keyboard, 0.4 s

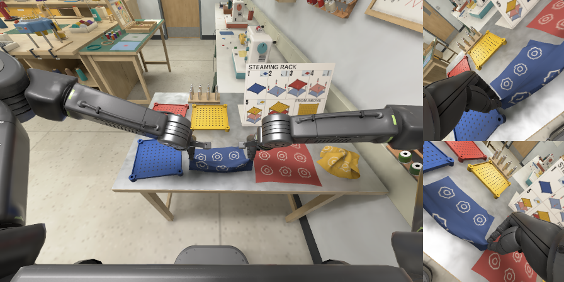R 141 452 304, 1 98 -21, -5 21 98, 0, tips 8 33 105, 14 42 105, 5 38 53, -8 36 47, -18 35 43. L -72 452 304, -1 98 -20, -5 -20 -98, 0, tips 13 -33 105, 14 -44 106, 5 -38 52, -9 -36 47, -18 -35 43. Base. Head 0 50. Camera 566, 0 77 64, 100 0 0

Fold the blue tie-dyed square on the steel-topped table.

R> f8 w29 L> a1 f7 w29
